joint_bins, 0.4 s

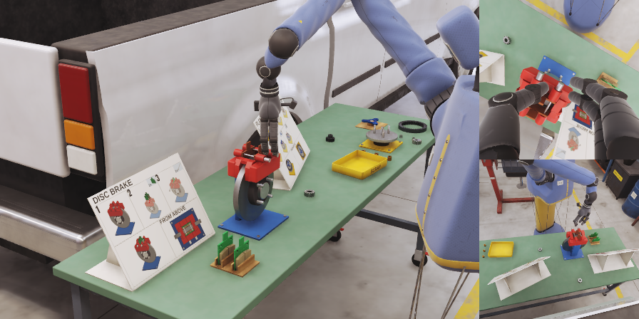R joints 142 35 -132 121 -69 32 78, 628 -241 316, -5 -8 -100, 5 100 -8, 38, tips 0 -31 176, 15 29 178, -15 29 178. Torso joints 647. Base. Camera 537 1844 1125, 9 -92 -38, -100 -9 0

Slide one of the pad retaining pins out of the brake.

118 130 129 129 131 119 130 47 128 131 128 128 124 128 128 124 128 127 128 128 128
